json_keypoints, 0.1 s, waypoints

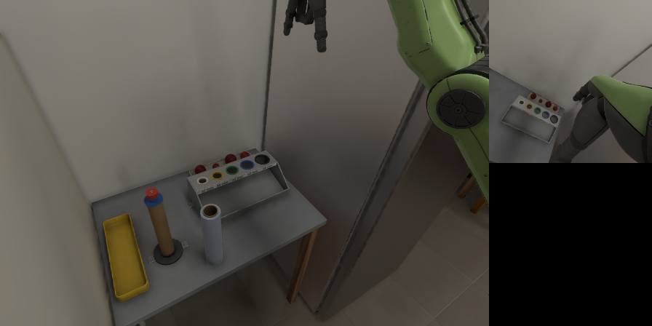R 617 -24 665, 0 0 -100, 100 0 0, 72, tips 15 -12 123, 16 105 124, 6 44 75, -10 40 66. Base. Camera 154 325 813, 69 -34 -64, -43 -90 2
{"arm": {"points": [617.0, -24.7, 785.1, 570.7, -24.5, 665.3, 662.7, -24.4, 665.0], "thumb": [15.1, -12.3, 123.0], "index": [15.5, 105.5, 123.8], "middle": [5.9, 43.9, 74.7], "ring": [-10.2, 40.0, 66.1]}, "base": [0.0, 0.0, 0.000]}

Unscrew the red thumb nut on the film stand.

{"arm": {"points": [615.7, -23.6, 785.9, 569.5, -23.6, 666.0, 661.5, -23.5, 665.8], "thumb": [14.9, -12.0, 123.1], "index": [15.7, 105.6, 124.2], "middle": [5.9, 43.9, 74.6], "ring": [-10.2, 40.2, 66.5]}, "base": [0.0, 0.0, 0.171]}
